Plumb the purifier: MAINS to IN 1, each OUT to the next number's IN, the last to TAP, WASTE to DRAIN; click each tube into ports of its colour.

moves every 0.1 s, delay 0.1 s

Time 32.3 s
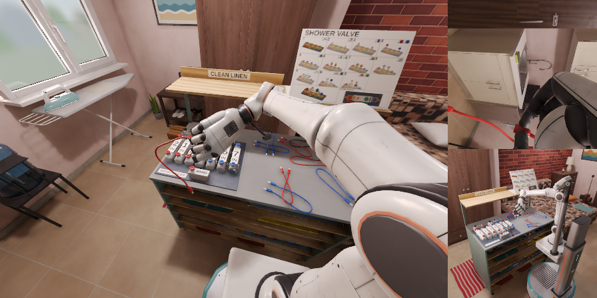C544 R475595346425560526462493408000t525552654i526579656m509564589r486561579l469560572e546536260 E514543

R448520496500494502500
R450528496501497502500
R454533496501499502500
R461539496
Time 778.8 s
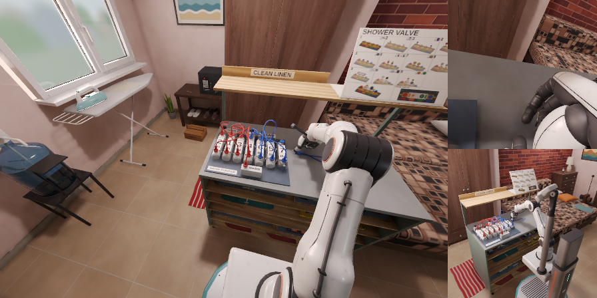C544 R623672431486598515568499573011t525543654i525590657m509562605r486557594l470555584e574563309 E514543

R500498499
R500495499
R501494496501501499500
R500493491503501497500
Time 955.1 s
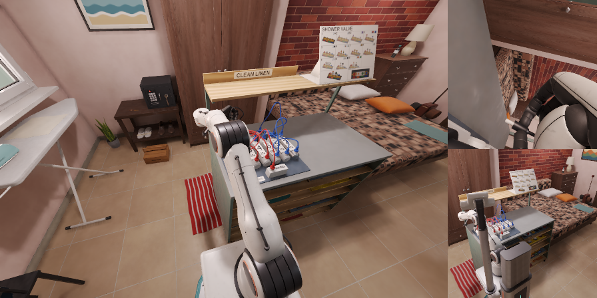C543 R529643461590544499501500600000t526551654i526580657m509564588r486561579l468559572e507573338 E485543

hold
hold
R507500497
R513500495500501500500
R518499494
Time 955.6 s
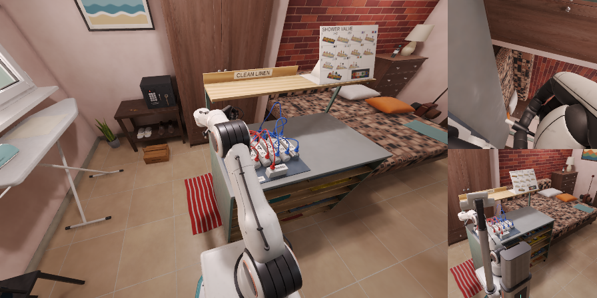C543 R530643461590544499501500600000t526551654i526580657m509564588r486561579l468559572e507573338 E485543

R519499493500501500500
R520500492500502500500
R519500493
R519500493500502500500
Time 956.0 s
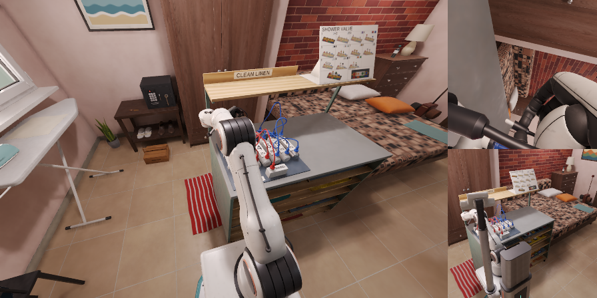C543 R539644458590544497503500600000t526551654i526580657m509564588r486561579l468559572e511569336 E485543

R520499493500502500500
R520501494499502500500
R519502495498502501500
R517502496498502501500
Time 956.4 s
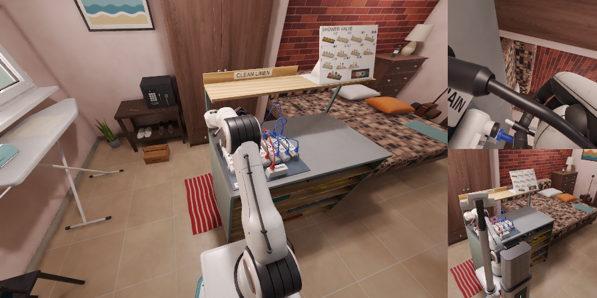C543 R546644456590544495506501600000t526551654i526580657m509564588r486561579l468559572e514567335 E485543

R515500496498502500500
R512500497t501510496i502488493r500500501
R510500497
R506500498
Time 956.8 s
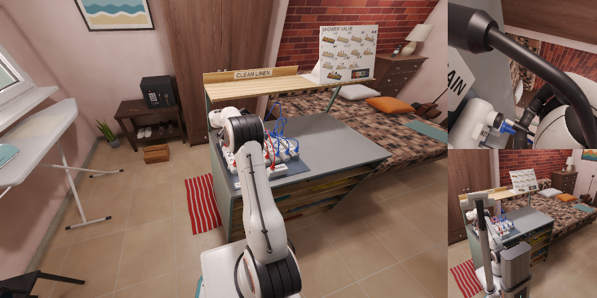C543 R552645454590543491508503600000t526551654i526580657m509564588r486561579l468559572e517567335 E485543

Rt501512495i503488493
Rt501515493i503485491
Rr500500499
Rt501511496i502489494
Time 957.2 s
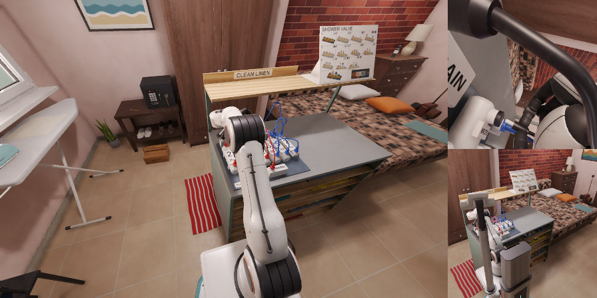C543 R553645454590544491508503600000t526551654i526580656m509564588r486561580l468559572e517567335 E485543

hold
R502500499501500501500
R503501498504500500500
R504503498504500500500
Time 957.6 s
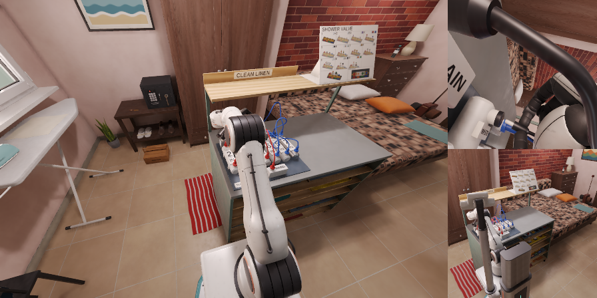C543 R553646454589544492508501600000t526551654i527580657m509564588r486561579l468559572e517566335 E485543

R502504498t501513494i502486492
R501504499501500500500
R500505499t501511495i502489493
R500504499t502512495i502488493
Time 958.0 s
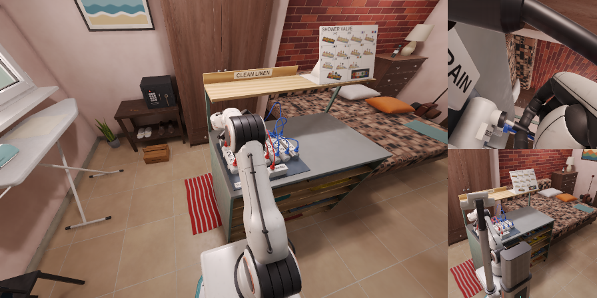C543 R554647454589544493508498600000t524551654i526580656m509564588r486561579l468559572e517567336 E485543

R499505498t503515493i503485491
R498505498t503517492i503483490
R498505498t504519490i504481488
R498505498t505522489i505478486
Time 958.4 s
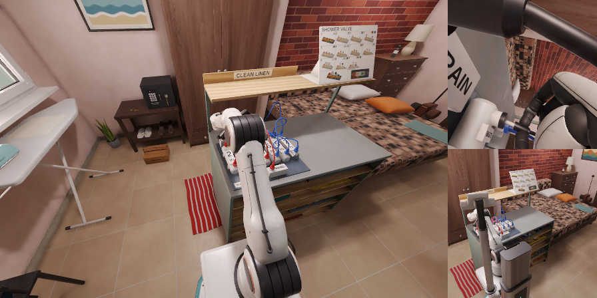C543 R553647454589545494508498600000t524552654i526580656m509564588r486561579l468559572e517567336 E485543

R498506497t505524488i505476485
R497506497
hold
hold
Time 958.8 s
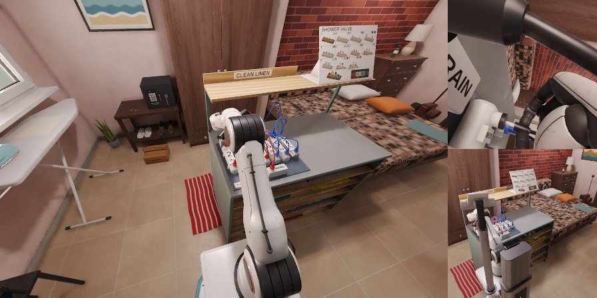C543 R553647455589545494508498600000t523552653i526580656m509564588r486561579l468559572e516567336 E485543

hold
R498507498t505520490i504479487
R496507498t505518492i504481489
R495508498t505516493i503482490
R496506498t507515494i503483491
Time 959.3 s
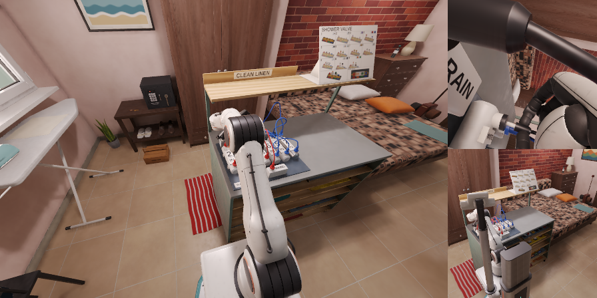C543 R552648454589545493508498600000t522552654i526580656m509564588r486561579l468559572e516568336 E485543

R498502499t506514494i502484491
R498503498
Rt506514494i503486492
Rt506513494
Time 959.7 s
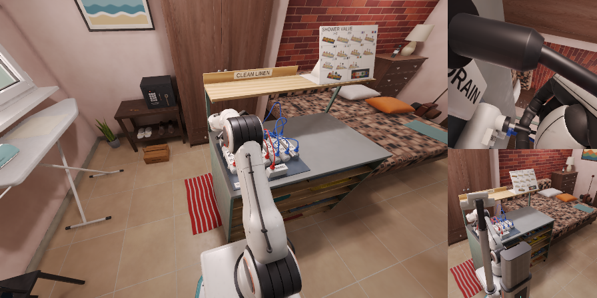C543 R551649454589545493508498600000t522552654i526580656m509564588r486561579l468559572e515568336 E485543

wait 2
Rt507519491i504482489m500500501
R501502499t507520490i504481488
R502503499i504480488
R501504499
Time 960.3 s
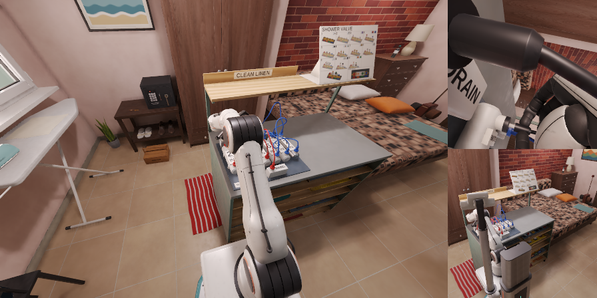C543 R551649454589545493508498600000t523552653i526580656m509564589r486561579l468559572e516568336 E485543

R501505499
R500506498
hold
hold
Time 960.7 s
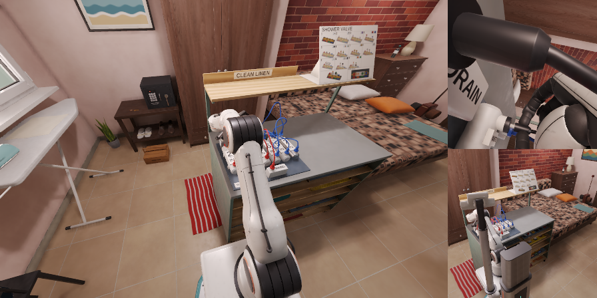C543 R551650454589545493508498600000t523552653i527580656m509564589r486561579l468559572e516568336 E485543

hold
R502504499t508527486i504474482
R502505499t509528485i505473481
R502506498t509529484i505472481
R502507498
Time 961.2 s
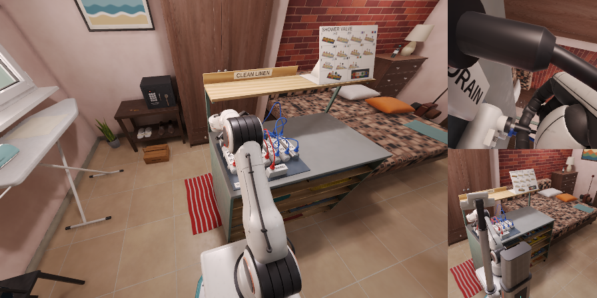C543 R551650454589545493508498600000t523552653i526579655m509564589r486561579l468559572e516568337 E485543

R502508499
R502509499
hold
Rt506529484
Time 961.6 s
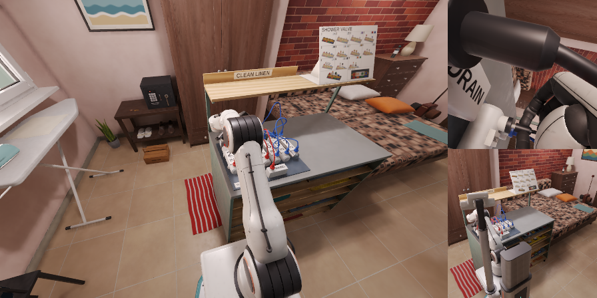C543 R551650455589545494508498600000t522552653i526579655m509564589r486561579l468559572e516568337 E485543

hold
hold
R502508498501500498500
R502508497503500498500
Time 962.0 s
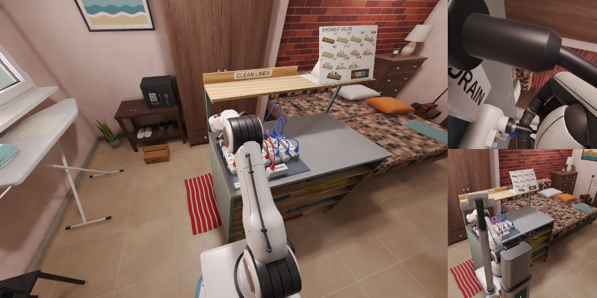C543 R551650455589545494508497600000t521552652i526580655m509564589r486561579l468559572e516568337 E485543

R502508497503500499500
R502508497503500499500
hold
hold
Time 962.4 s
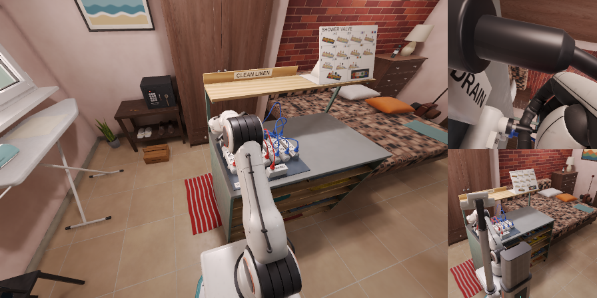C543 R551650455589545497508492599000t520553652i526580655m509564589r486561579l468559572e516568336 E485543

hold
R502507499
R501506500
R501510500
R502515500
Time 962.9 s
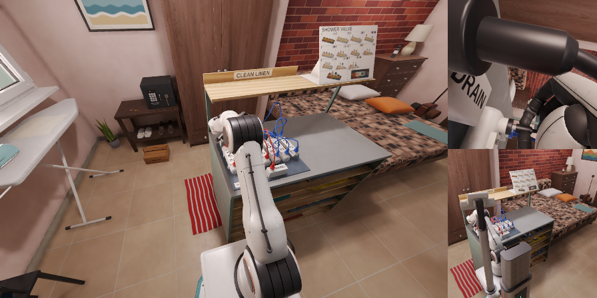C543 R551650455589545497508491599000t520553652i526580655m509564589r486561579l468559572e515568337 E485543

R502518499
R502520499
R502521499
R503521499498501498500
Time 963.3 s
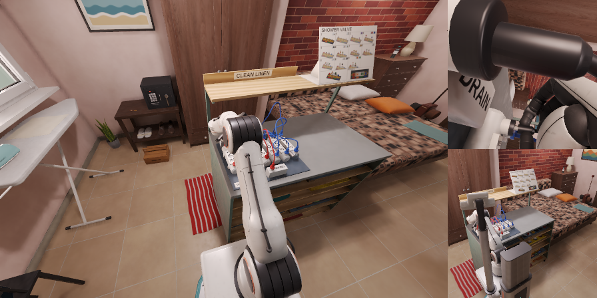C543 R551652455589545498508490599000t516553651i526579655m509564589r486561579l468559572e515569338 E485543

R503520499t513527487
hold
hold
R503517499
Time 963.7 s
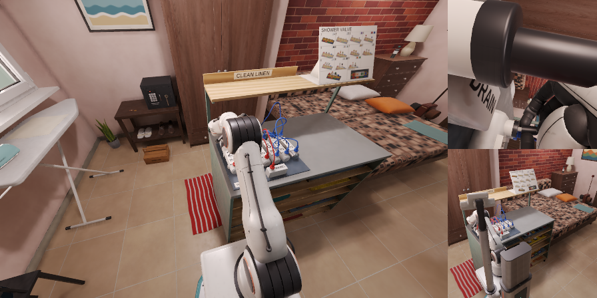C543 R551653456589545498508490599000t515553651i526579654m509564589r486561579l468559572e515569338 E485543

R503518499
R502520499
hold
R502521499
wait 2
R503518499
R503515498
R502511498
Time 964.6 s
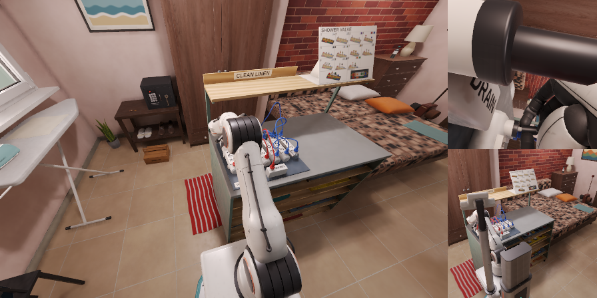C543 R551653455589546498508490599000t515553651i526579655m509564589r486561579l468559572e515569338 E485543

R502508498
R501506498
R501505498
hold
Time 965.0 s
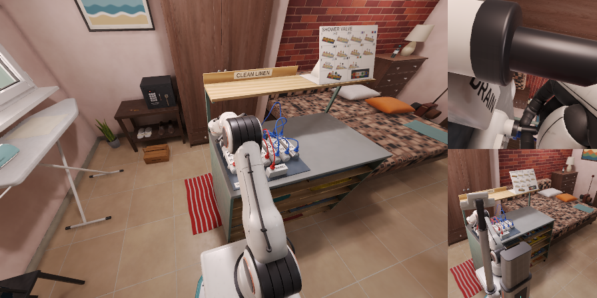C543 R551653455589545497508491599000t516553651i526579655m509564589r486561579l468559572e515569337 E485543

hold
R501502499t507514494i503485492
R501500500t499500500i500499500
Rt500499500i499500500
R501500499t500499500i499501500
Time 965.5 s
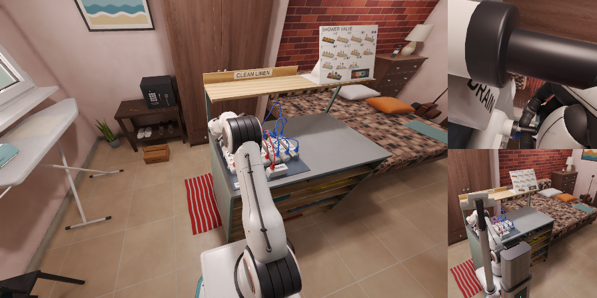C543 R551653455589545496508492599000t515550652i526580656m509564589r486561579l468559572e515569337 E485543

R502497499t501500499i500502499
R501494499501500499500t501499499i500502499
R501491499t500498499i500503499
R500491499i500502500
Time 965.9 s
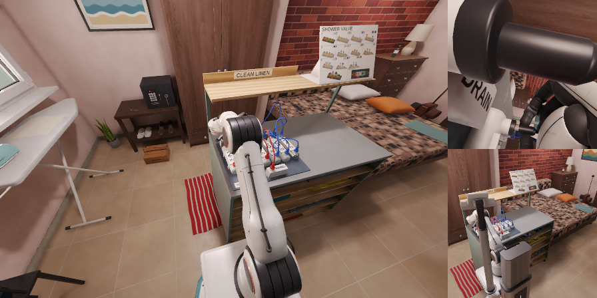C543 R551650454590544497508491599003t516549651i526583655m509564589r486561579l468559572e515568336 E485543

R501492499501500500500
R501492499
R501492499501500500500
R501492499501500500500m500500501r500500501l500500501
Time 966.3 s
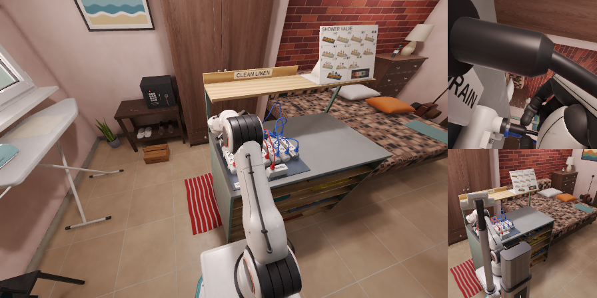C543 R551647454590544497508490599005t516547651i526584655m509564589r486561579l468559572e515567335 E485543

Rt504500502i499502501m500499507r500499502l500499502
Rt506500503i499503502m500497510r500497509l501497508
Rt506499503m500498511r500498506l501498505
Rt505499502m499500508r500498509l501498507
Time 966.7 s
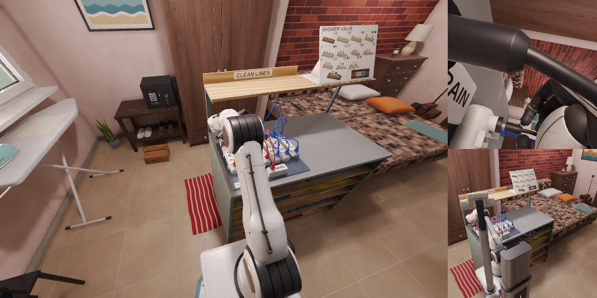C543 R551646454590544497509490599005t520547653i525586656m509561598r486559585l469557577e516566335 E485543

R500499499t503503501i500497500m499501506r500499508l501499507
Rt502506500i501495500l501499506
Rt501501500
Ri501495500m500500501
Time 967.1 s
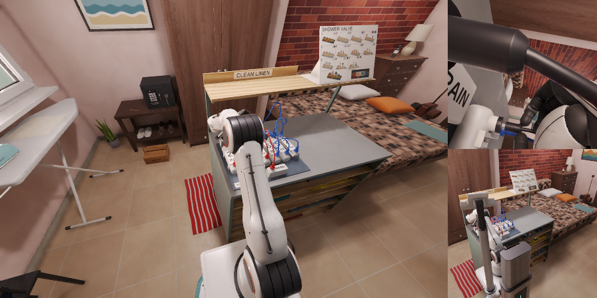C543 R551646454590544497509490599001t524550655i526583657m509562605r486557594l470555585e515566335 E485543

Ri500495500
Ri500495500
Ri500495500
Ri500494500
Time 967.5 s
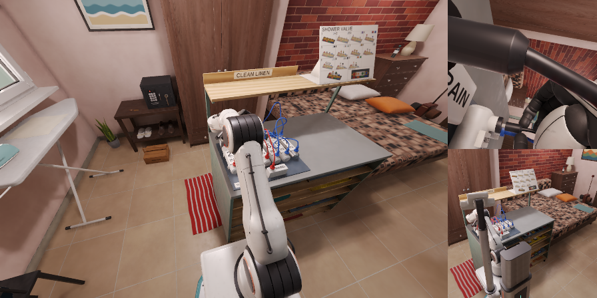C543 R551646454590544497509490599001t524548655i526578657m509562605r486557594l470555585e515566335 E485543

hold
Rt500503499i500498498r500500499
Rt501506498i501497497m500500497r500500497l501500497
Rm500500495r500500496l501501496
